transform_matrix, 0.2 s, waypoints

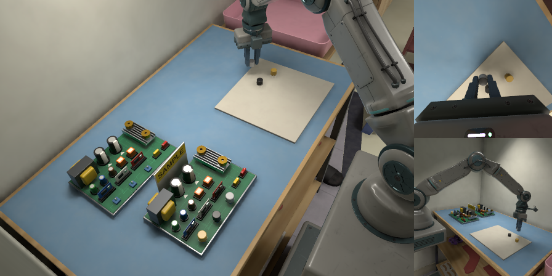R 582 -345 65, 1 -1 -100, -69 -72 0, 20. Base. Camera 164 503 774, 39 -52 -76, -84 -54 -6
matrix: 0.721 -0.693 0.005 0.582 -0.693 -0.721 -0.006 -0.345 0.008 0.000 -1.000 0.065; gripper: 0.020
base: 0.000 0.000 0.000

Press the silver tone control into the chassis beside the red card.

matrix: 0.739 -0.674 0.002 0.586 -0.674 -0.739 0.003 -0.289 0.000 -0.003 -1.000 0.082; gripper: 0.000
